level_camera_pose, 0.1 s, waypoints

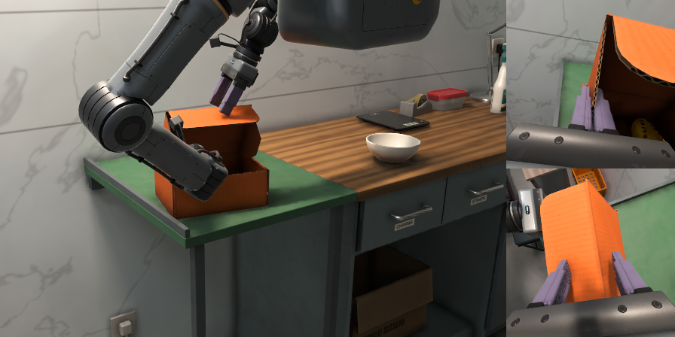R -77 329 1463, -46 88 -10, -39 -10 91, 63. L -197 436 1404, -40 16 90, 92 -1 40, 7. Base. Camera 587, 0 32 95, 100 -1 0
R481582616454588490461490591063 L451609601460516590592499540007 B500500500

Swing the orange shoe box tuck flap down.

R479591620463590477461507592063 L451609601460517590591499540000 B500501499
